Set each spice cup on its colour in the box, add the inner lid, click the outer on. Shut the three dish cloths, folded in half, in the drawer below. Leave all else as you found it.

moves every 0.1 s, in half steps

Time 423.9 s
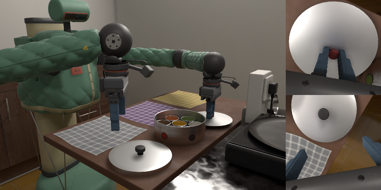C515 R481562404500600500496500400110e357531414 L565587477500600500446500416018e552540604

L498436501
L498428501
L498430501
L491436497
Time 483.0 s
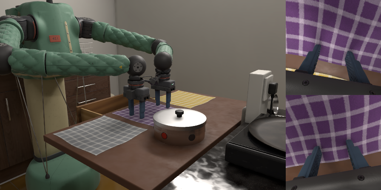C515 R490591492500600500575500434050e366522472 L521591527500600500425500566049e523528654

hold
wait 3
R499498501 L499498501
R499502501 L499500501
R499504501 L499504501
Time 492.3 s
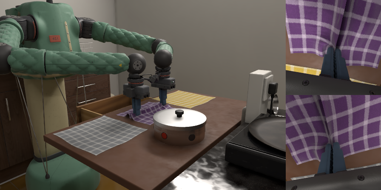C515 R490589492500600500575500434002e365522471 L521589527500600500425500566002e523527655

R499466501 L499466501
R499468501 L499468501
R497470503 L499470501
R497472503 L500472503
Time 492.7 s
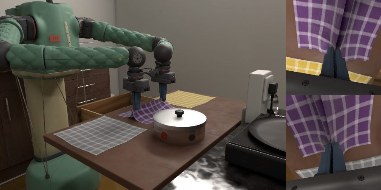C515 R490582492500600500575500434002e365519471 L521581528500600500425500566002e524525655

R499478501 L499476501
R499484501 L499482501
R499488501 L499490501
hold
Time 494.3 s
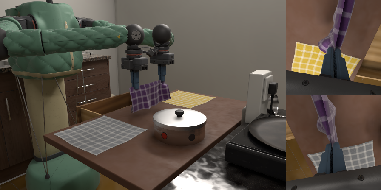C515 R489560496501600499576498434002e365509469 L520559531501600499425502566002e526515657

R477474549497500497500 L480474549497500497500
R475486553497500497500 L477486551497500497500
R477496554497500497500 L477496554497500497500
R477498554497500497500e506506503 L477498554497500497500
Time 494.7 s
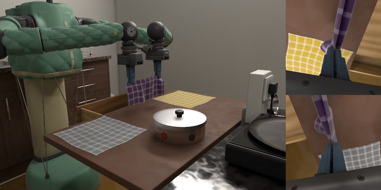C515 R485557506504600496575495434002e363509468 L515557541504600497425505566002e528515667

R475498556497500497500e501506501 L475498556497500497500
R474496554496500496500e501508501 L474496554497500497500
R475498553e504506502 L474498554497500497500
R475498553497500497500e504506502 L475498553496500496500
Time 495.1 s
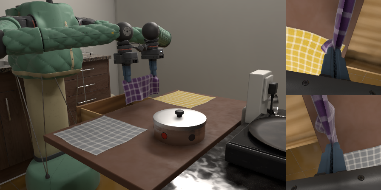C515 R480557517506600494575491435002e362508468 L510557553506600494425508565002e529515678

R475498553497500497500 L477498554
R474498554496500496500 L474498554497500497500
R474498554496500496500 L474498554499500496500
R474498554 L475496553497500494500e500498544
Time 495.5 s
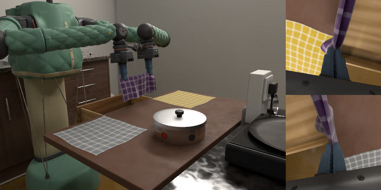C515 R475558529509599491575487435002e362509468 L505557564509599492425512565002e529516689

R475498553497500497500 L475496553
R477500551496500496500 L475498553497500497500
R475506553497500494500 L474506551496500496500
R475512550497500494500 L476514547496502496500
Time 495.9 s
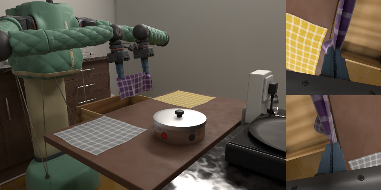C515 R470559540512599489574484435002e364511469 L501558575512599489426516565002e529515700

R480526537496500496500 L480528540496500496500
R485542528496500496500 L483540529496500496500
R490552515496500496500e501528504 L492550515497500494500
R494552505e503524506 L494554505499500496500
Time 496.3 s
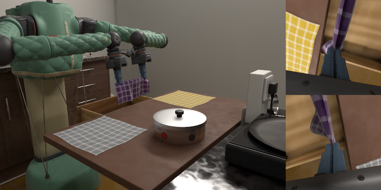C515 R468568545515598486574479436002e365515470 L499568580515598487426520564002e527519707

R497554500497500497500 L497554500497500497500
R497554500496500496500 L497554500496500496500
R497554500496500496500 L499554501496500496500
R497552500496500496500 L496554501496500496500e494524500
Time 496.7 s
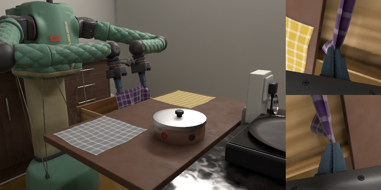C515 R468580545517597484573476436002e364521471 L498580580517597484427523564002e526524709

R497546500 L497542500e496518496
R497536500499500496500 L497534500499500496500e497516494
R499522499 L499522499
R497514500499500499500 L497514500499500499500
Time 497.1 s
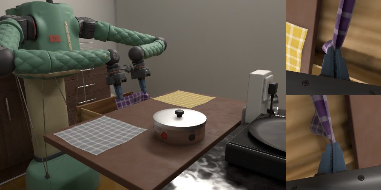C515 R468587545519597483573474436002e363525471 L498587580519597483427525564002e525527709

R497504500
hold
hold
hold
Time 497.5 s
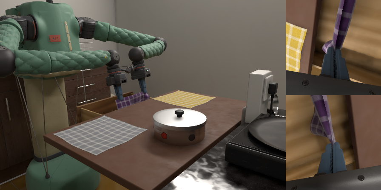C515 R468588545519597482573474437002e363526471 L498587580519597483427526563002e525527710

hold
L496496498
R496498498
L496496498
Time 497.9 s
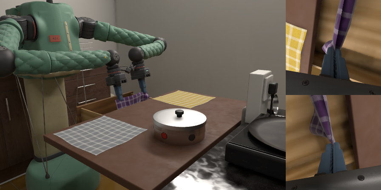C515 R468588545519597482573474437002e363526471 L498587580519597483427526563002e525527709

hold
hold
hold
hold
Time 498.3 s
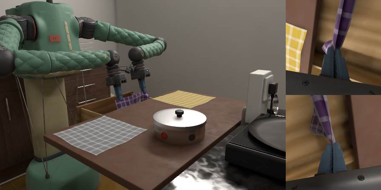C515 R468588545519597482573474437002e363526471 L498587580519597483427526563002e525527709

hold
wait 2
R499498499499500499500 L499498499
R500500497 L500500497499500499500
R503502494497500497500 L503504494497500497500
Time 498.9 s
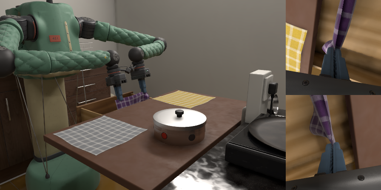C515 R468588544520596482573473437002e363526471 L498587579519597483427526563002e525528709

R506506492 L507506493497500497500
R510510490497500494500 L510510490496500496500
R513512488497500494500 L513512488496500493500
R515514486495500494500 L513514485496500493500
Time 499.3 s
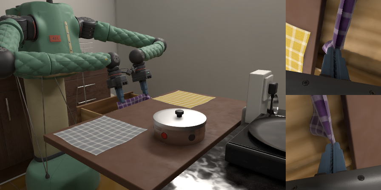C515 R470590543522596480572470437002e363527472 L500590578521596480428529563002e525529709

R513514485495500494500 L513514485496500496500
R510516488 L512516489496500496500
R509518492499500496500 L509518492
R504520496 L503520494497500497500
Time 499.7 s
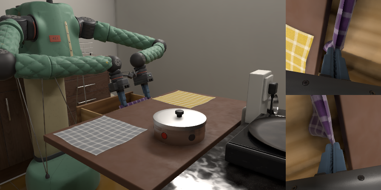C515 R473594540525594478571466438002e363529472 L504594575525594478429533562002e524531708

R499522499499500499500 L500522497
R494522503499500499500 L496522504
R488520508 L488520508
R484514512e500510503 L484514512
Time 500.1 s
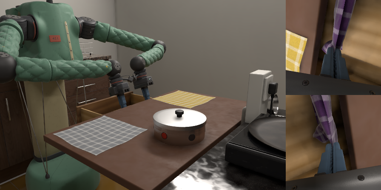C515 R473599540526594477571465438002e363532473 L503599575525594477429534562002e523533708

R481512515e501504501 L481512515
R480508516e500508503 L481510515
R480510516 L480510516
R480510516 L480510516
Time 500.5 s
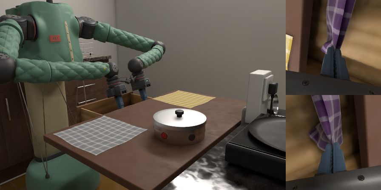C515 R469602543526594477571465438002e362533473 L500602579525594477429534562002e523535710

R480510516 L480510516
R478510515 L481510515501500499500
R480510513 L481510515
R483512513 L480512513
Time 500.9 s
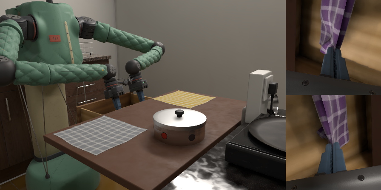C515 R465605547526594477571465438002e361535473 L496605582526594478429534562002e522536712

R483514513 L481514515
R484512512 L484512512
R488508508 L490508510
R491506505 L491506505
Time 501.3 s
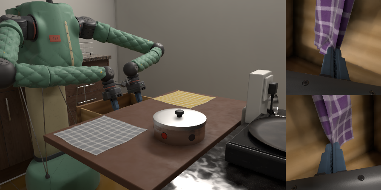C515 R463608549526594477571465438002e360537474 L493608584526594478429534562002e521538714

R493502504
L496500501
R497498500
hold
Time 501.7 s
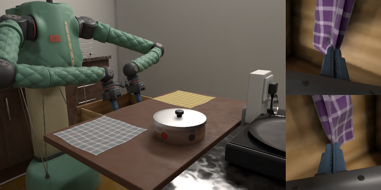C515 R462608550526594477571465438002e360538474 L493609585526594478429534562002e521538714

hold
hold
hold
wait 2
R496498501 L496498501
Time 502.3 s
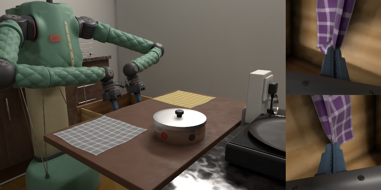C515 R462609550526594477571465438002e360538474 L493609585526594478429534562002e521538714

R494500503 L494500503e503498497
R491502505 L491502505
R491502505 L491502508
R490502507 L491502508
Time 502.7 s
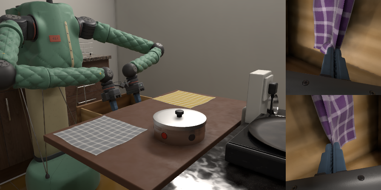C515 R461609551526594477571465438002e360539474 L491610586526594478429534562002e521538714

R490504507 L490502507
R490504507 L490502507
R490504507 L490502507
R490504507 L491504505
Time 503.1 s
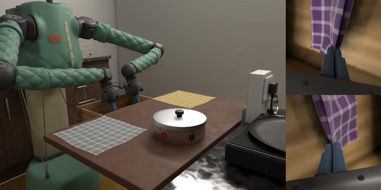C515 R459611552526594477571465438002e359540474 L490611587526594478429534562002e520539715

R490504507 L490504507
R490502507 L490504507
R490502507 L490502507
R490504507500498500500 L490502507
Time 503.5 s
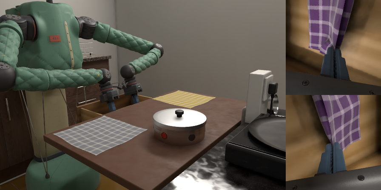C515 R458612553526594477571465438002e359541475 L488612589526594478429534562002e520539716

R490504507 L490502507
R490502507e503500500 L490504507
R491504505 L490504507
R491504505 L490504507
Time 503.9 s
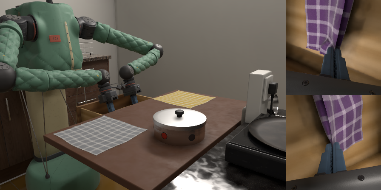C515 R456613555526594477571466439002e359541475 L486613590526594478429534562002e520540717

R490504507501500501500 L491504505
R490504507 L491506505
R491506505 L493506507
R491506505 L493506507501500501500
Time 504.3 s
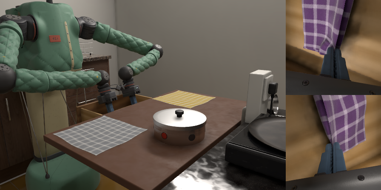C515 R455615556525594478571466439002e359542475 L485615591526594478429534562002e519541717

R493506507 L491506505
R491506505501500501500 L491506505
R491508505 L491504505
R491508505 L491504505
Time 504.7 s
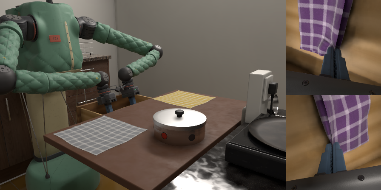C515 R453617557525595479572467439002e358544475 L483617592525594478429533562002e519542718

R490506507501500501500 L491506505501500501500
R491506505 L493506507
R491506505 L494506505
R491506505 L491506505
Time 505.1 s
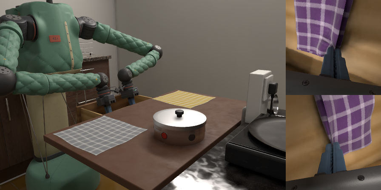C515 R452618558524595479572468438002e358545476 L482618594524595479429532562002e518543719

R491506505503500500500 L491506505
R493506504 L491506505501500501500
R494504503 L494504503
L496502501
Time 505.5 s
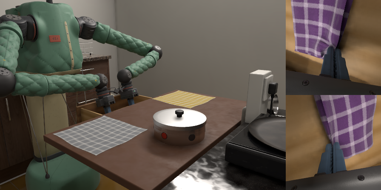C515 R451620559524595481572469438002e357546476 L481620594523595479428531562002e518544719

R496500501
L499498501
hold
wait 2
R497496500500500500528 L499498501501498499528
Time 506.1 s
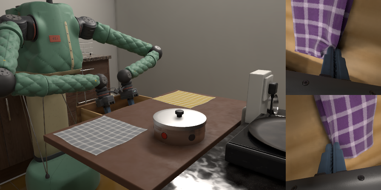C515 R451620559524595481572469438002e357547476 L481620595523595479428531562002e518544719

L499496501
R500494500 L497494500
R499494501499502501500 L497492500
R497496503 L496496501
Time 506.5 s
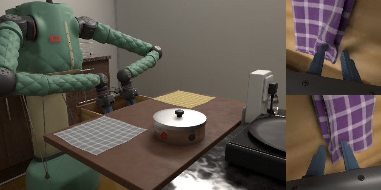C515 R451619559523595480572469438030e358546476 L481620595524595480428531562030e518544719

R497494503 L497494500
R497492500 L499492499
hold
hold
hold
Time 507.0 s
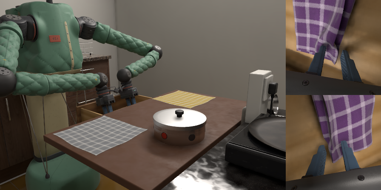C515 R451619559523595480572469437030e358546476 L481619595524595480428531562030e518543719

hold
R499498501501500501500 L497496503501500501500
R497498503 L496496501503500503500e503494492
R497496503503500503500 L496496501504500504500e505492490
R494496503504500504500 L494498503504500504500
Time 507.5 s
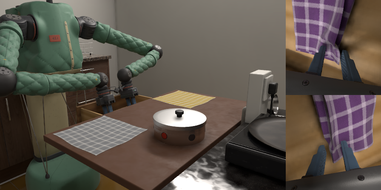C515 R451619560522596481572471437030e358546476 L481619595522596481427529563030e518542718

R493498504507500507500 L493500504505500506500
R493498504507500507500 L493498504507500507500
R494498503507500507500 L493496504507500507500
R494498503505500506500 L493496504505500506500
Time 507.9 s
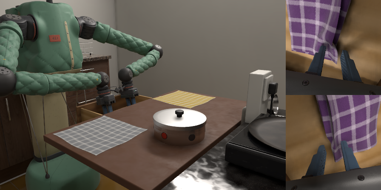C515 R450619560517597485574478436030e358546476 L480619596517597486426522564030e519542717

R493498504505500506500 L494496503505500506500
R493496504507500507500 L493496504507500507500
R493496504507500507500 L493496504507500507500
R493498507507500507500 L493496507507500507500
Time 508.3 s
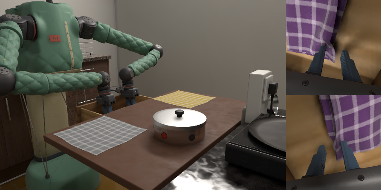C515 R449619561512599489574484435030e357545476 L479619596512599490425516564030e519541716

R491498508505500506500 L493498507507500507500
R490498507505500506500 L490498507505500506500
R488496508507500507500 L488496508505500506500
R487496509507500507500 L487496509507500507500
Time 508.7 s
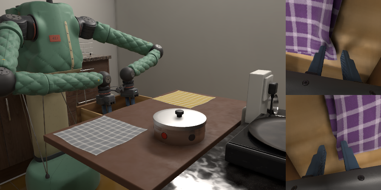C515 R447619563507600494575491435030e357546476 L477619598507600494425509565030e519541716

R485496511507500507500e504496499 L487496509507500507500
R485494511505500506500e504496499 L485494511507500507500
R485490511505500506500 L484490512505500506500
R487484509505500506500 L485484511504502504500
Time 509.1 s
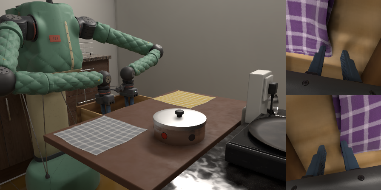C515 R444618565502600498575497434030e357545476 L475618600502600499424503565030e519541716

R490478507 L488478508504502504500
R493472504501500501500 L494472503
R496470501 L496470501
R499470499 L497470500
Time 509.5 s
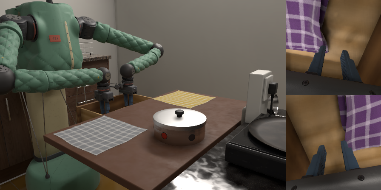C515 R443613566500600500575500434030e358544475 L474613601500600500425500566030e520539716

R497472500 L500470500
R499476501 L499474499
R499480501 L497480500
R499486501 L497486500
